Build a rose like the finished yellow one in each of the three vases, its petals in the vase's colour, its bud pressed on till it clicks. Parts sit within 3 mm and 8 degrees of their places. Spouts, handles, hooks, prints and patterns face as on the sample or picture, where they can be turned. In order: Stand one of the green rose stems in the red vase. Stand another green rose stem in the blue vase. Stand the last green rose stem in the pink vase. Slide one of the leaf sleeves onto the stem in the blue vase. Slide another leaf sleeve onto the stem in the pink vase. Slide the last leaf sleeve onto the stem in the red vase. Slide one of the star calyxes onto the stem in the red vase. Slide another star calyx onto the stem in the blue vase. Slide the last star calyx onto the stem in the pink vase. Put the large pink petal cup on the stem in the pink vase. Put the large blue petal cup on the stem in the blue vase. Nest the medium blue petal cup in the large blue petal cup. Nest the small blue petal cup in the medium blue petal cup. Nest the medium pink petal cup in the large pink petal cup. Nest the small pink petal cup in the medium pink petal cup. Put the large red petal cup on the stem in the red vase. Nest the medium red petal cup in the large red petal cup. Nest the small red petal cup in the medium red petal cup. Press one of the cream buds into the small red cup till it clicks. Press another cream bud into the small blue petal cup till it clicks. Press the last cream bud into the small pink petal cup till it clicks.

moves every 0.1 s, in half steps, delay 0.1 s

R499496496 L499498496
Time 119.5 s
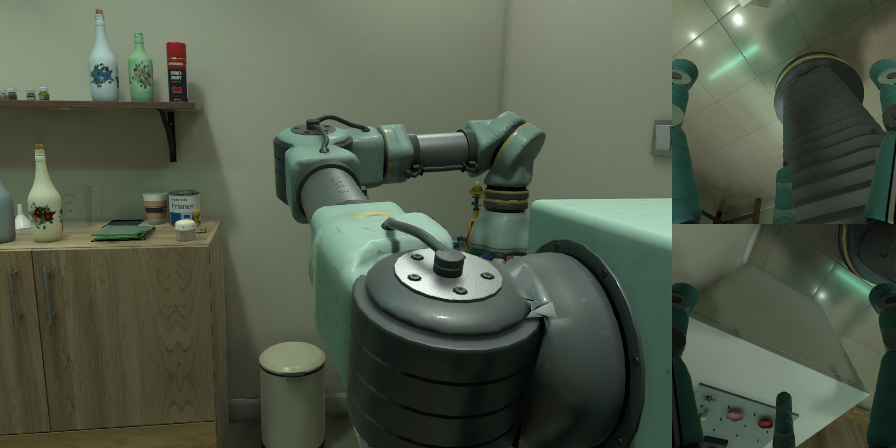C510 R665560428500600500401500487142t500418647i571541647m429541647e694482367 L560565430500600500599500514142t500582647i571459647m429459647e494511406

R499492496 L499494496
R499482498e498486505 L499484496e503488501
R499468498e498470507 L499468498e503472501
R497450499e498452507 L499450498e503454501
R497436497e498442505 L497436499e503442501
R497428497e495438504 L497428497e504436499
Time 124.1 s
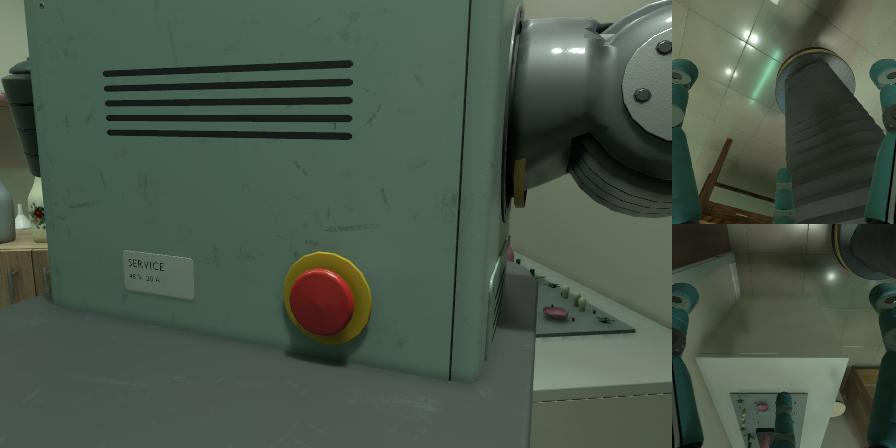C510 R626527384500600500408500539142t500418647i571541647m429541647e624449318 L537531439500600500592500462142t500582647i571459647m429459647e469478450

B512575432
L497498500 B512577430
B513577429
B513579429
B513580428
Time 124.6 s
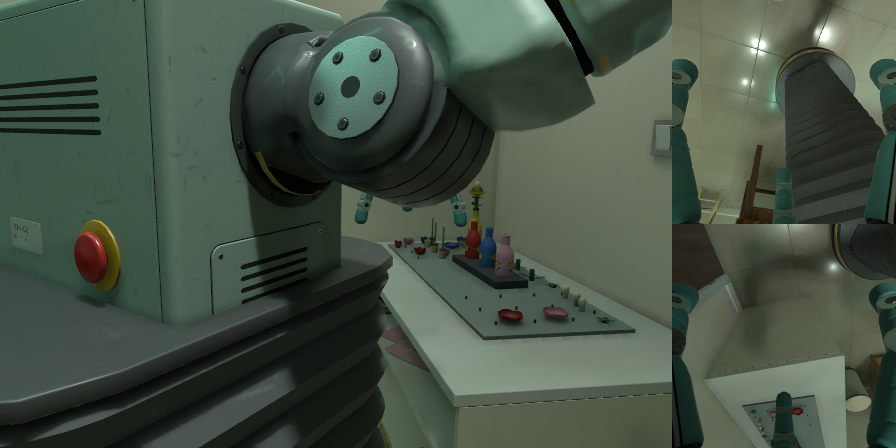C510 R601527372500600500420500560142t500418647i571541647m429541647e584449309 L529531447500600500580500440142t500582647i571459647m429459647e465478474

B513581427
B514580426
B514581427
B513581427
B513581427
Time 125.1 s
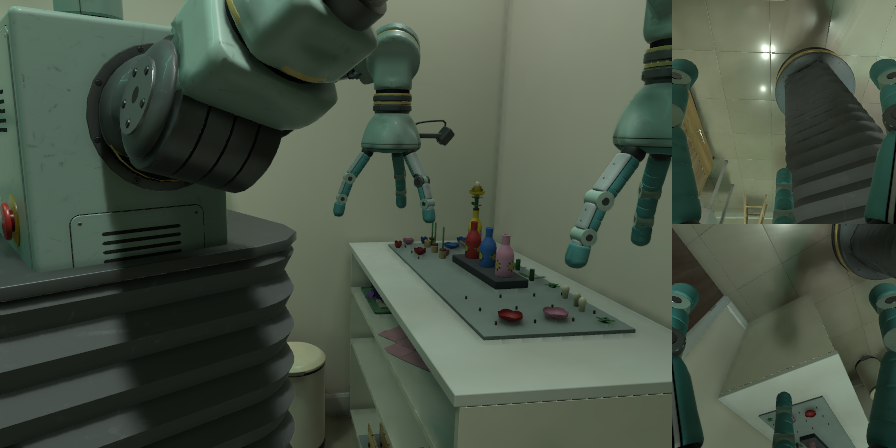C510 R574527367500600500438500578142t500418647i571541647m429541647e541449309 L522531457500600500563500422142t500582647i571459647m429459647e468477499

B514580427
B514579428
B513578429
B512577430
B512577431
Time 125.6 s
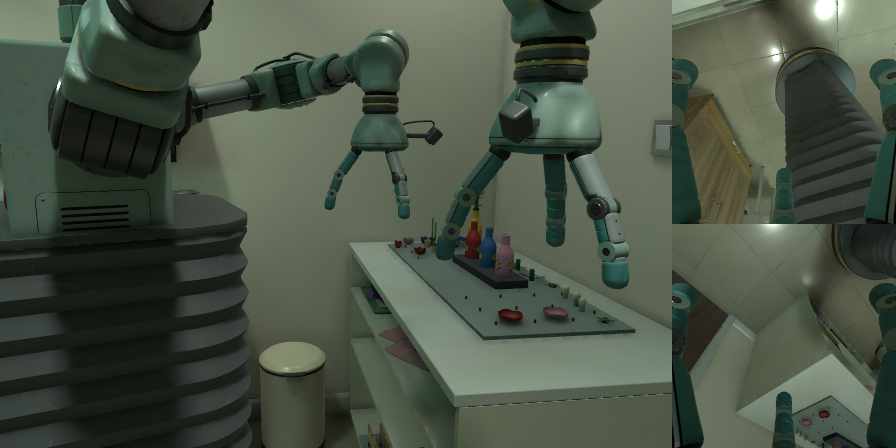C510 R546527368500600500460500591142t500418647i571541647m429541647e499449321 L519531469500600500541500409142t500582647i571459647m429459647e476477523

B512575432
B512573434
B511571436
B511569437
B510566439
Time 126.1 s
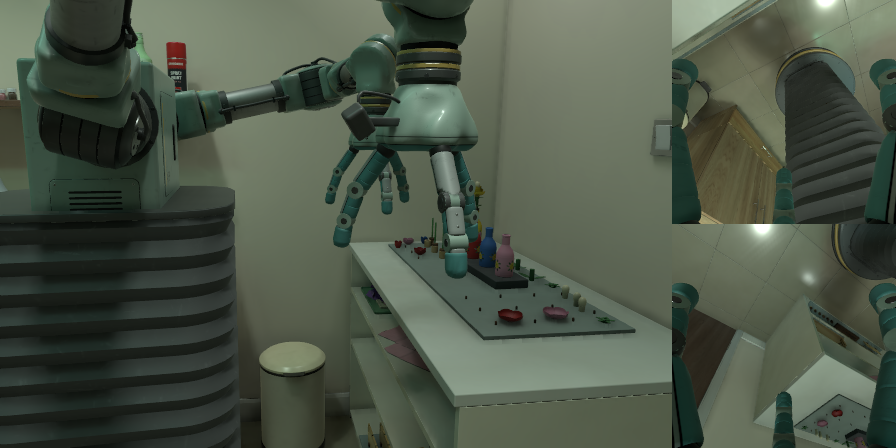C510 R521527376500600500482500598142t500418647i571541647m429541647e464449341 L518531480500600500519500402142t500582647i571459647m429459647e490477543

B510564442
B509562445
B509559447
B508555450
B508552453
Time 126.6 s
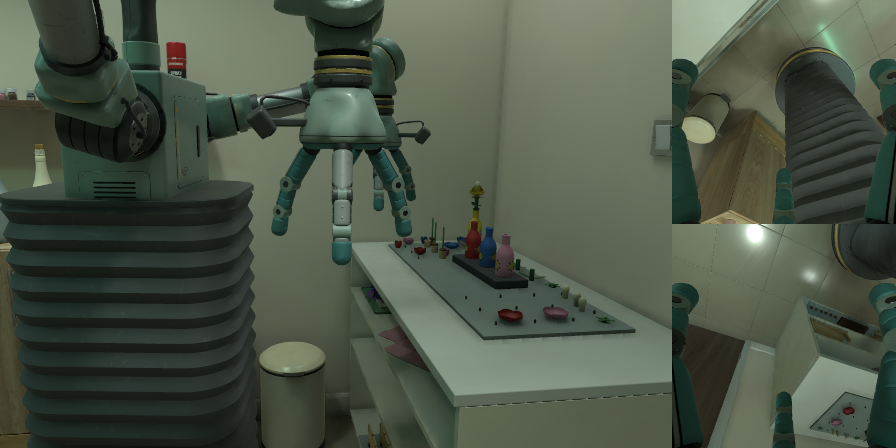C510 R502527387500600500502500600142t500418647i571541647m429541647e439449364 L519531489500600500499500400142t500582647i571459647m429459647e505477557

B507549456
B506546458
B505542462
B505538465
B505535469
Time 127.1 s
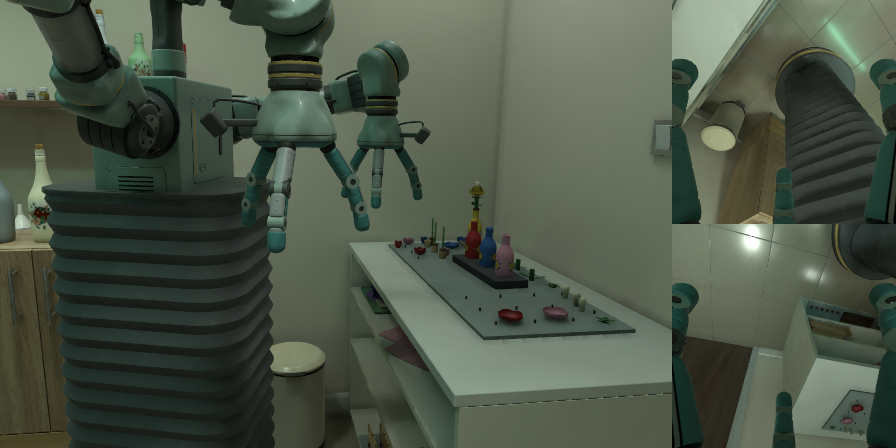C510 R489527397500600500516500599142t500418647i571541647m429541647e423449385 L522531496500600500484500401142t500582647i571459647m429459647e517477565

B504531472
B503527476
B503522480
B502519483
B502514487
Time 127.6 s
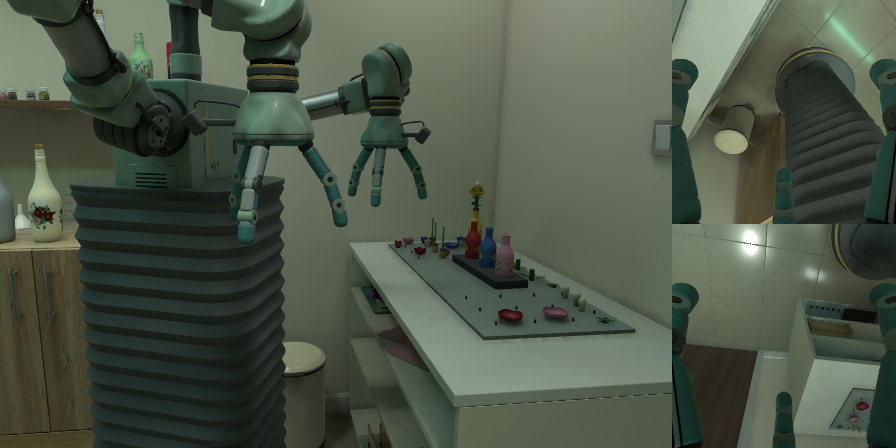C510 R483527404500600500525500597142t500418647i571541647m429541647e415449399 L524531500500600500475500403142t500582647i571459647m429459647e526477569

B501510491
B501506495
hold
B500501499
B500501499
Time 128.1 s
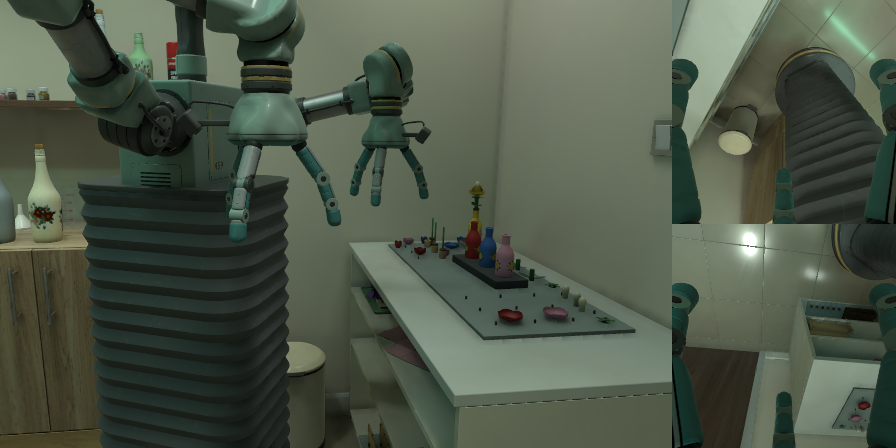C510 R481527406500600500527500596142t500418647i571541647m429541647e412449403 L524531501500600500473500404142t500582647i571459647m429459647e529477571

B500502497
B500504496
B500505496
B501506496
B501506495
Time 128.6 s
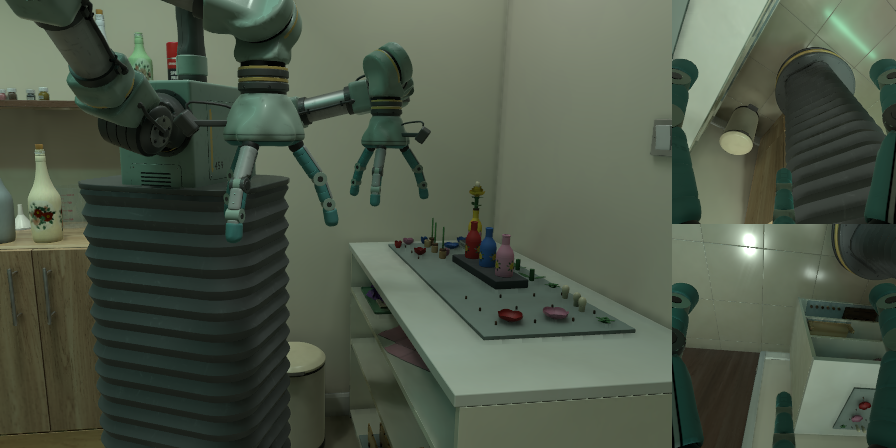C510 R480527407500600500528500596142t500418647i571541647m429541647e412449405 L524531501500600500472500404142t500582647i571459647m429459647e530477571

B501507493
B501508492
B501509492
B501509492
B501510491
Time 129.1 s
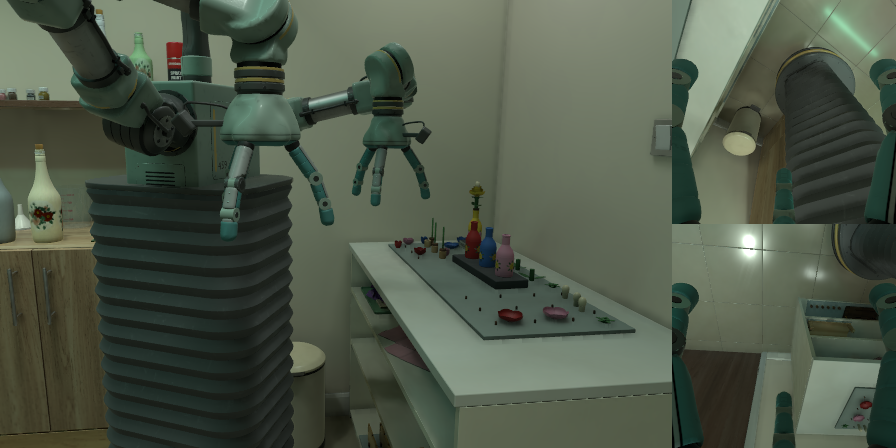C510 R478527409500600500531500595142t500418647i571541647m429541647e410449408 L525531502500600500470500405142t500582647i571459647m429459647e532477572

B501511491
B501511490
B501511490
B501511490
B501511490
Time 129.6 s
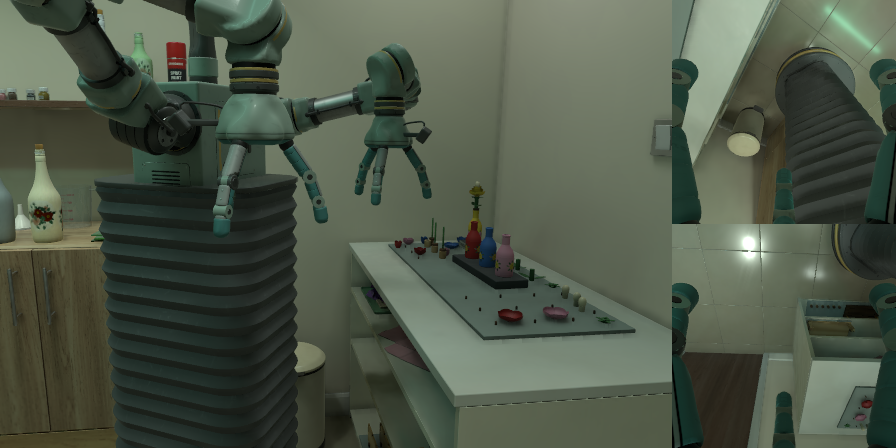C510 R476527412500600500534500594142t500418647i571541647m429541647e408449414 L526531504500600500466500406142t500582647i571459647m429459647e535477573

B501511489
B502512489
B502512490
B501511490
B501511490
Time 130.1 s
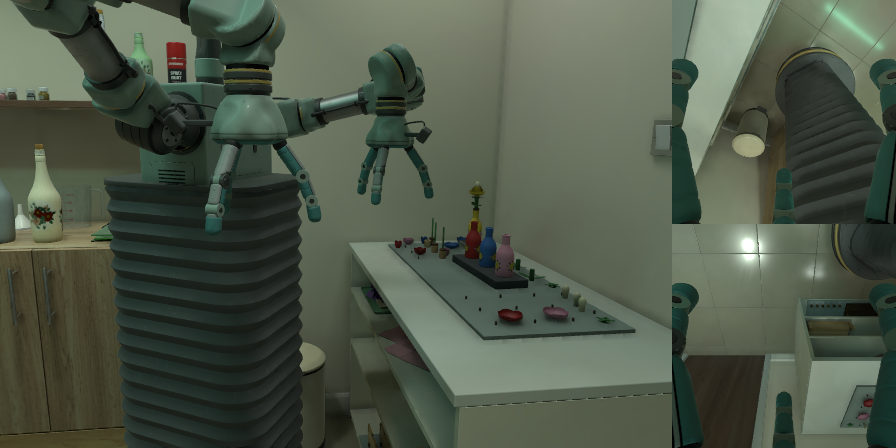C510 R474527415500600500537500593142t500418647i571541647m429541647e406449419 L527531505500600500463500407142t500582647i571459647m429459647e539477574

B501511491
B501510491
B501509491
B501509492
B501509493
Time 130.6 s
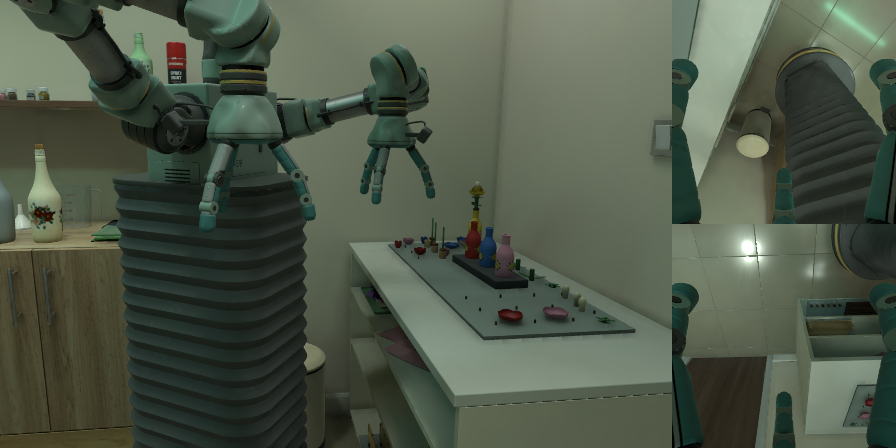C510 R472527418500600500540500591142t500418647i571541647m429541647e404449425 L528531506500600500460500408142t500582647i571459647m429459647e542477575

B501508493
B501506494
B500505495
B500505496
B500504496
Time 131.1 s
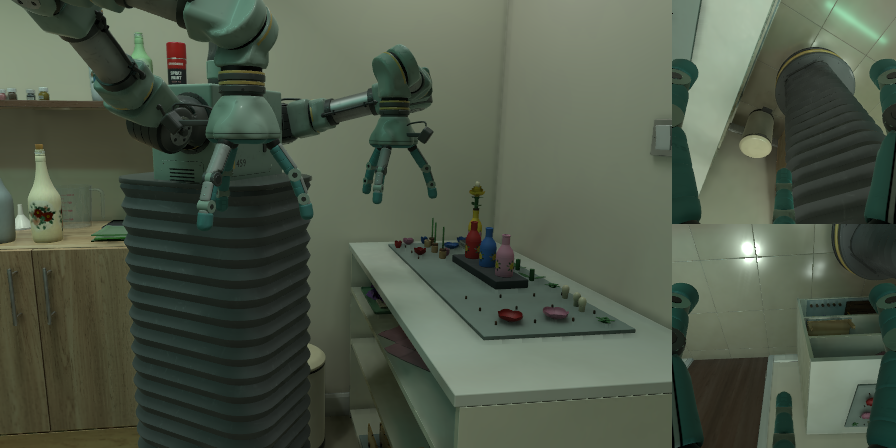C510 R471527421499600500542500591142t500418647i571541647m429541647e403449428 L528531507500600500458500409142t500582647i571459647m429459647e544477575

B501503497
hold
B500501499
hold
hold
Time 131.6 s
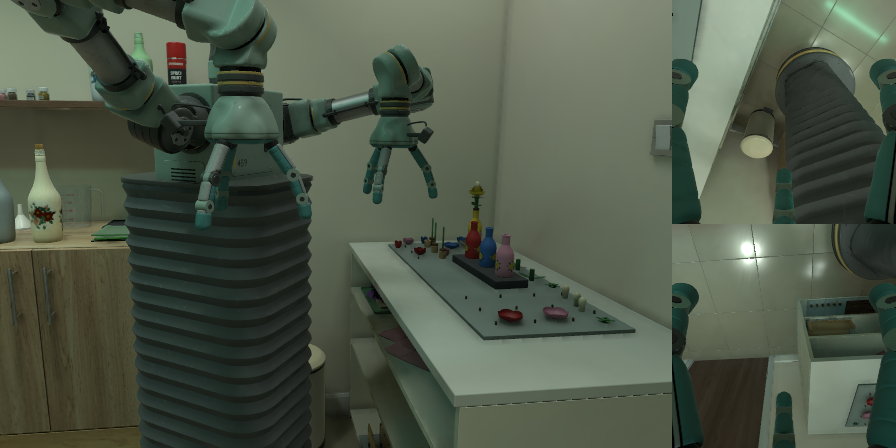C510 R470527421499600500543500590142t500418647i571541647m429541647e402449430 L529531507500600500457500410142t500582647i571459647m429459647e545477575

hold
hold
hold
hold
hold
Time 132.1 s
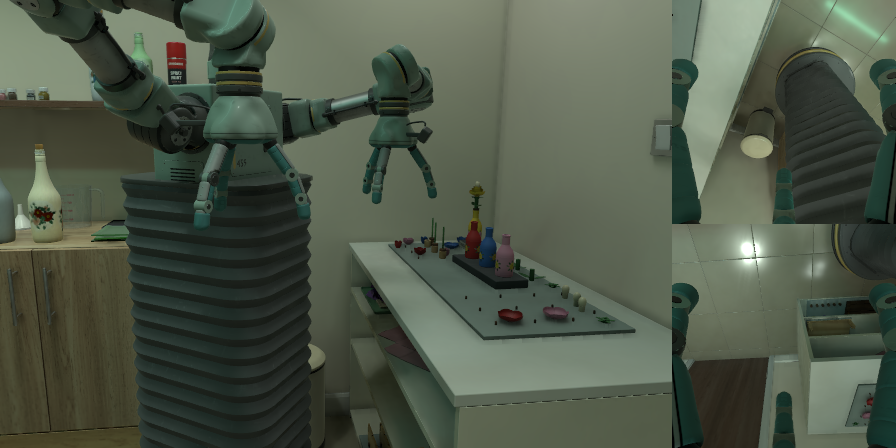C510 R470527421500600500543500590142t500418647i571541647m429541647e402449430 L528531507500600500457500410142t500582647i571459647m429459647e545477575

hold
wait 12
B501502498
B508510490
B518521477
B527530467
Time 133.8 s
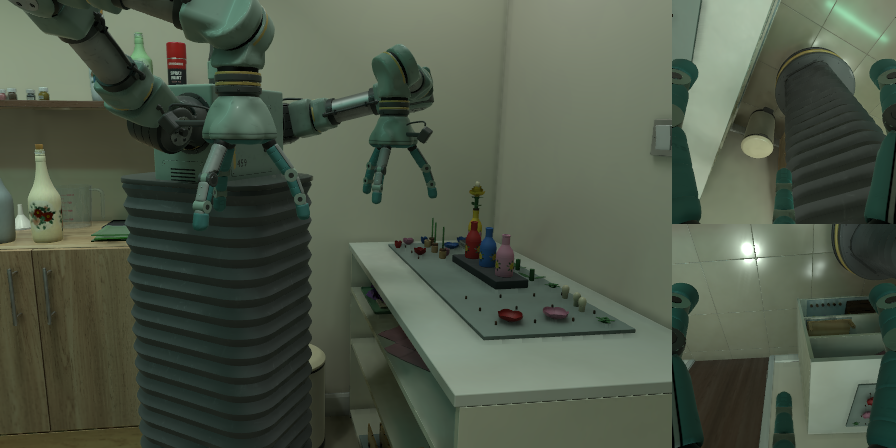C510 R469527421500600500544500590142t500418647i571541647m429541647e403449431 L528531507500600500457501410142t500582647i571459647m429459647e546477575

B528530466
B521523475
B510513487
B505514486
B506525473
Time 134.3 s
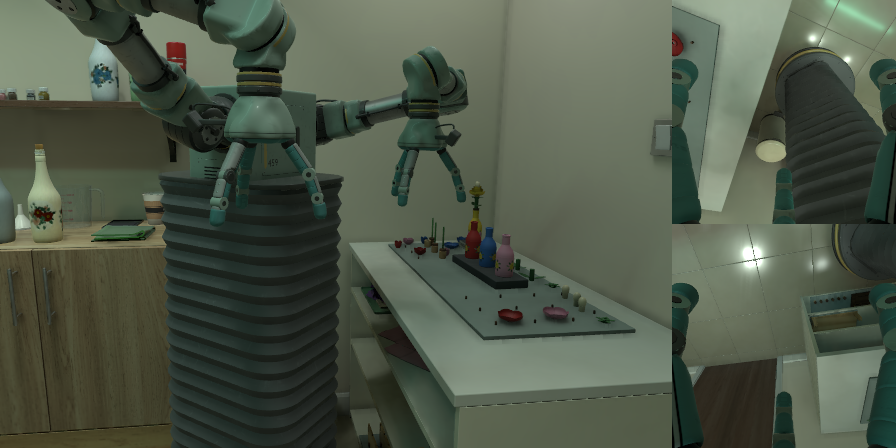C510 R475527425498600500552501586142t500418647i571541647m429541647e406449440 L542532505499600500449499414142t500582647i571459647m429459647e562477570

B512539457
B514546451
B514543456
B510532469
B505515486
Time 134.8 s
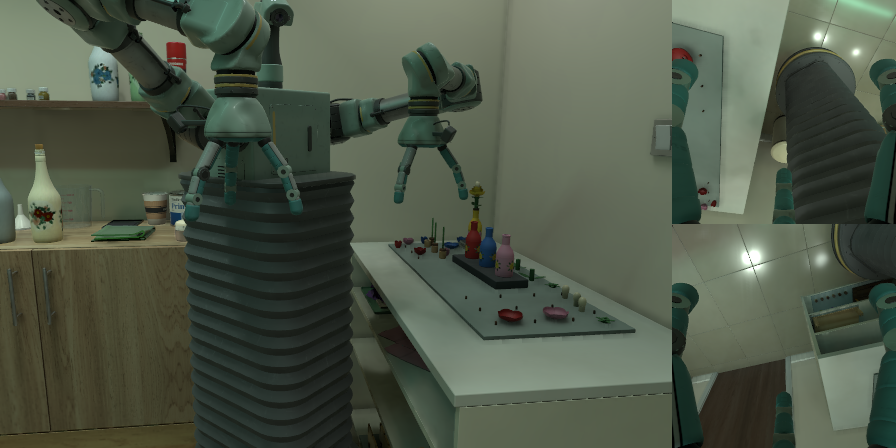C510 R468526435499600500563501578142t500418647i571541647m429541647e404448458 L545531505500600500438500422142t500582647i571459647m429459647e576478568

hold
hold
hold
hold
hold
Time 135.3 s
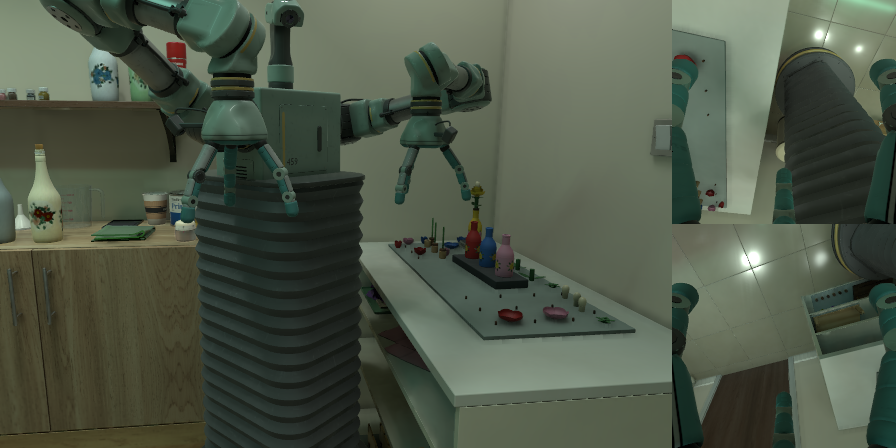C510 R465528434501600501565499576142t500418647i571541647m429541647e403449461 L543531503501600501435501424142t500582647i571459647m429459647e578477565

hold
hold
hold
hold
hold
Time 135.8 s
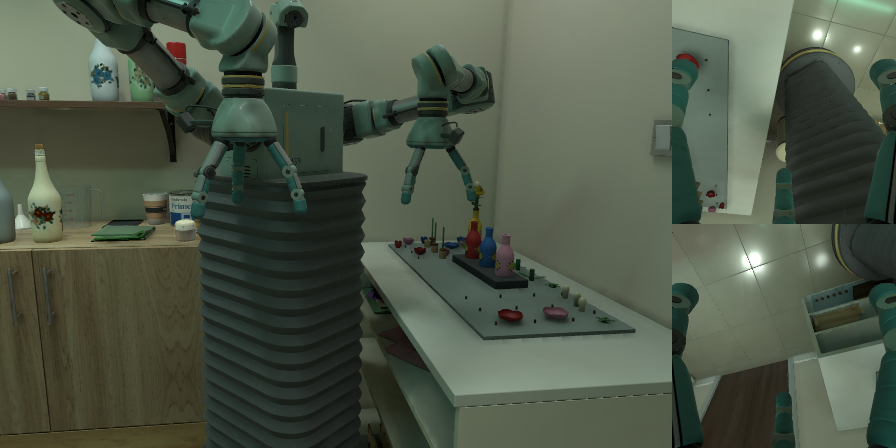C510 R468527436499600500564500576142t500418647i571541647m429541647e404449461 L546531504500600500436500423142t500582647i571459647m429459647e579477566

hold
hold
R502496505 L502498505 E502500
E515501
E538504
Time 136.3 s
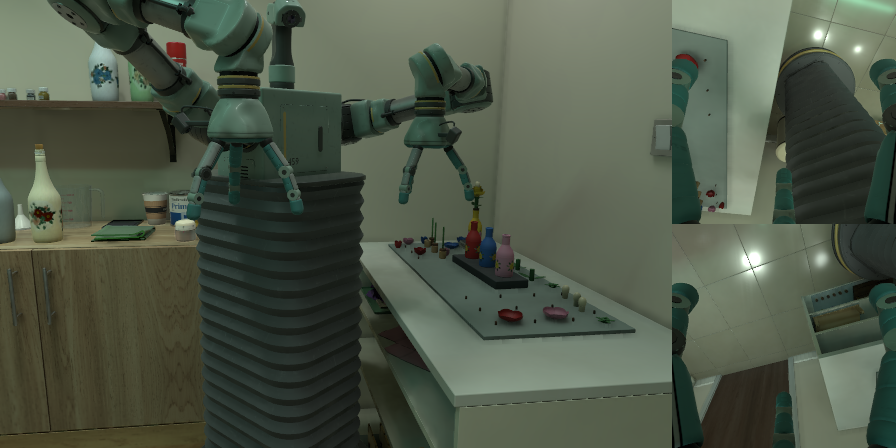C510 R467527436499600500565500576142t500418647i571541647m429541647e404449461 L545531504500600500436500423142t500582647i571459647m429459647e579477566

E569507
E601510
E629512
E652514
E667516
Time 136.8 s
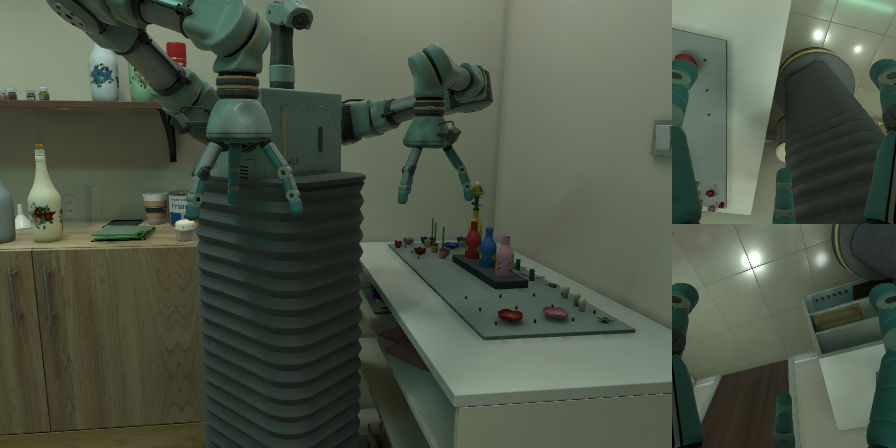C510 R467527436500600500565500576142t500418647i571541647m429541647e403449461 L545531504500600500436500423142t500582647i571459647m429459647e578477566

E674517
E672517
E663516
E646514
E622512
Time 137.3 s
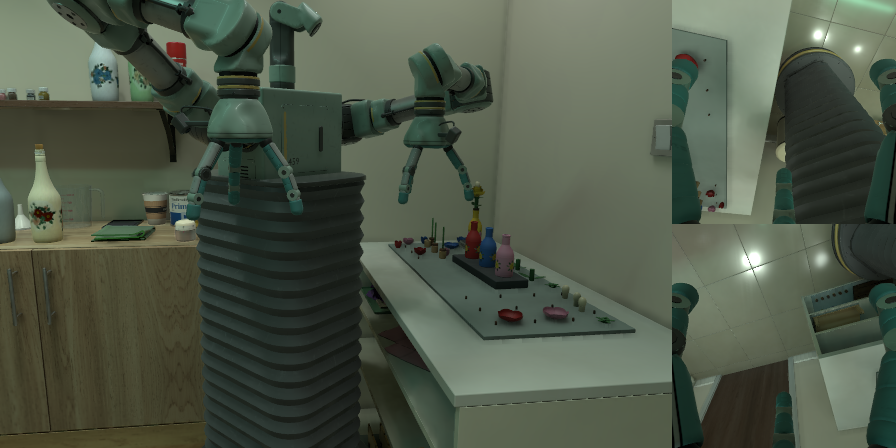C510 R467527436500600500565500576142t500418647i571541647m429541647e403449461 L545531504500600500436500423142t500582647i571459647m429459647e578477566

E592509
E557505
hold
hold
hold
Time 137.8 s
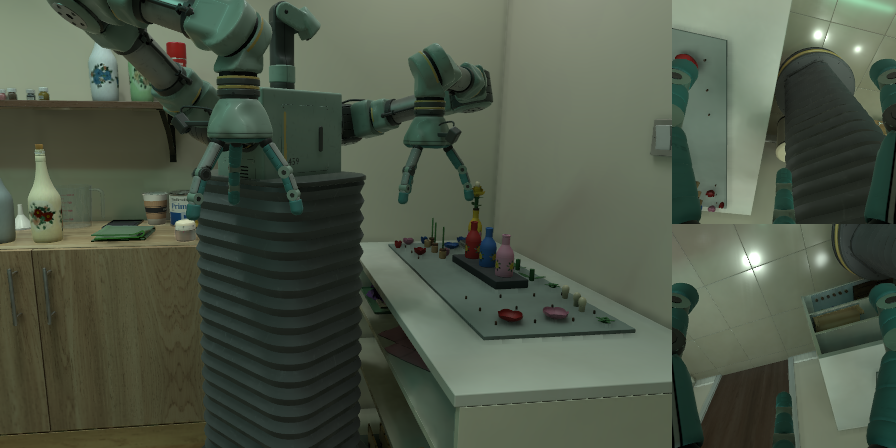C510 R467527436500600500565500576142t500418647i571541647m429541647e403449461 L545531504500600500436500423142t500582647i571459647m429459647e578477566

hold
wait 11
L514492508t500497500i498501500m502501500
L529486514t500489500i490506500m510506500
L549480532t500488500i490506500m510506500
L562480553500498500500t500490500i491505500m509505500
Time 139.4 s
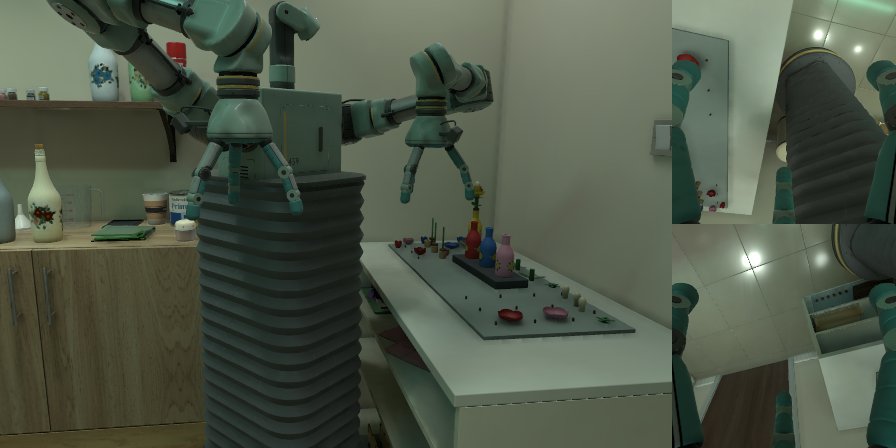C510 R467527436500600500565500576142t500418647i571541647m429541647e403449461 L547531504500600500436500423139t500577647i567461647m433461647e579477567

L569484582500496500500t500493500i491505500m509505500
L569490605500492500500t500495500i490506500m510506500
L566496624500490500500t500495500i491505500m509505500
L561502633500486500500t500494500i491505500m509505500
L555506636500484500500t500493500i490506500m510506500
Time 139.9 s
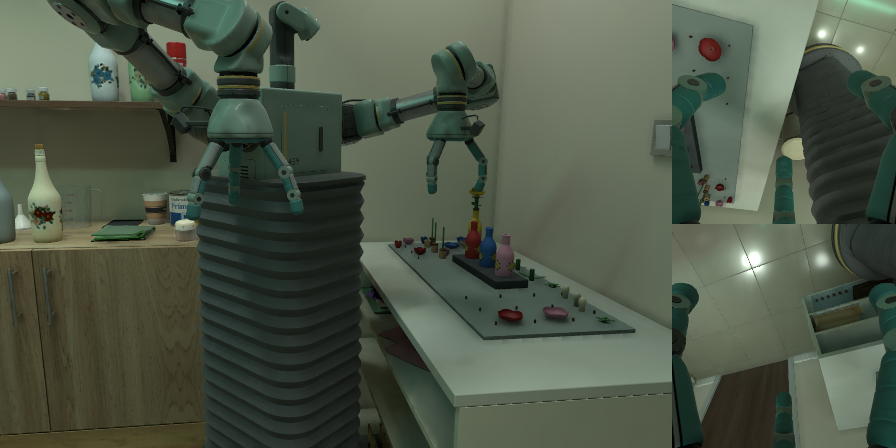C510 R467527436500600500565500576142t500418647i571541647m429541647e403449461 L560528520500600500438500421106t500564647i552470647m448470647e587475584

L549510637500480500500t500492500i490506500m510506500
L545512637500480500500t500492500i490506500m510506500e523526639
L544514639502478501500t500492500i490506500m510506500
L541514640502478501500t500492500i490506500m510506500
L540516642502478501500t500491500i489506500m511506500
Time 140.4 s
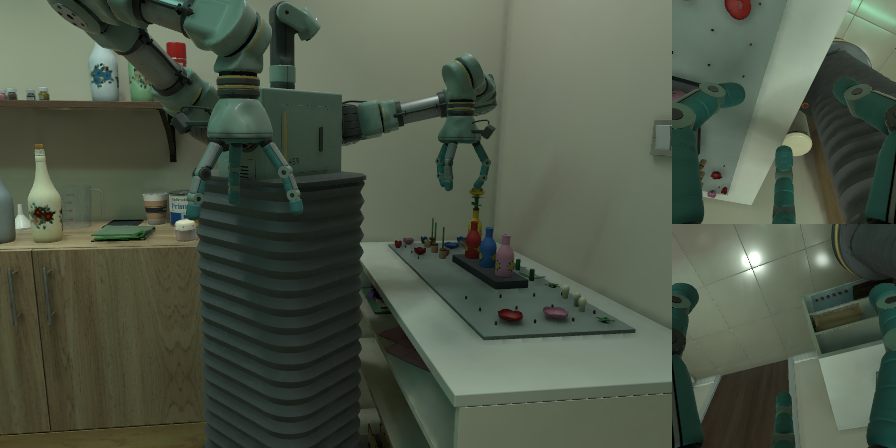C510 R467527436500600500565500576142t500418647i571541647m429541647e403449461 L570530547500600499449499414077t500552647i537478647m463478647e594479613

L535518641501480498500t500489500i489506500m511506500
L535518641501480498500t500488500i495503500m505503500
L532518639500480500500t500487500i495503500m505503500
L531518641500478500500t500487500
L531520641502478501500t500496499i493504498m507504498
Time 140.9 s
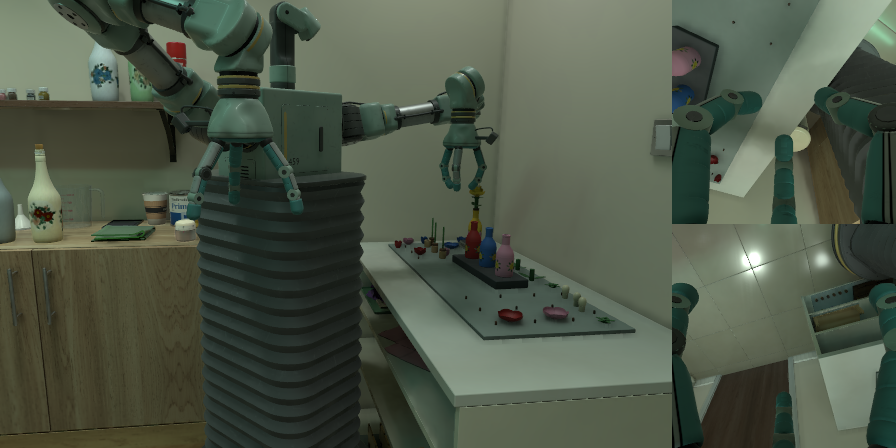C510 R467527436500600500565500576142t500418647i571541647m429541647e403449461 L578534575500600500462500408047t500535647i525485647m475485647e590484644

L528522642502478501500t500488495i482510492m518510492
L529522640502480501500t500495498i496503498m504503498
L527522641500478500500t500489497i491505496m509505496
L528522639501478498500t500504502i507496503m493496503
L527522641501478498500t500504503i509495504m491495504
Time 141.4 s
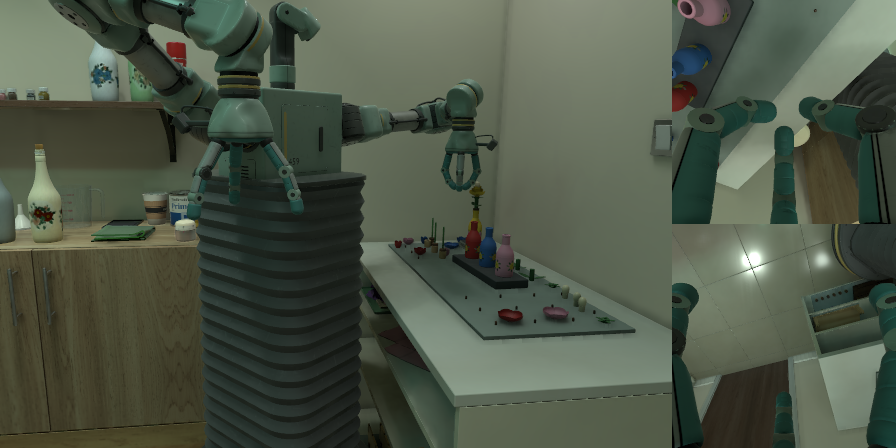C510 R467527436500600500565500576142t500418647i571541647m429541647e404449461 L584539603499600500476499403020t500522644i514492643m486492643e576492672

L527524641503478499500
L525524640500480500500
L525524640500480500500
L522524641500480500500e408528558
L522524641503478499500e412528551
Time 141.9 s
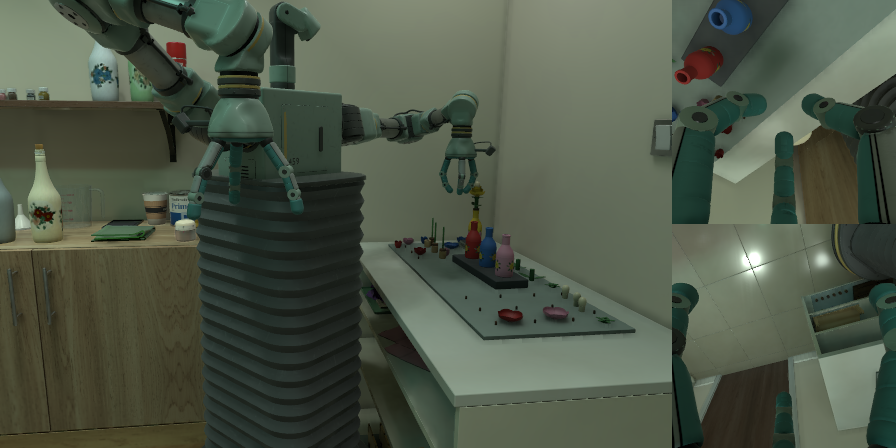C510 R467527436500600500565500576142t500418647i571541647m429541647e404449461 L590544631500600499491499400036t500526647i522487647m478487647e556501691

L521524642503478499500
L520526640503478499500
L519528641501478498500
L518530641501478498500e442510522
L516530640501478498500
